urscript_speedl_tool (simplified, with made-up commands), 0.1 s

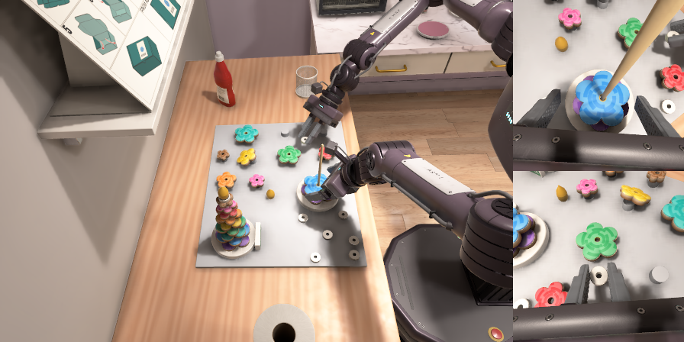R 93 794 780, -56 70 -44, -61 0 79, 23. L 118 774 585, -47 79 41, 62 -4 78, 99. Camera 856, -6 77 64, 100 7 0

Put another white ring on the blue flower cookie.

right: speedl(in_tool([0.185, -0.117, -0.077, 0.00, 0.00, 0.00]), a=5)
right: rq_move(212)
left: speedl(in_tool([-0.085, -0.175, -0.067, -0.05, 0.09, 0.03]), a=5)
left: rq_move(25)
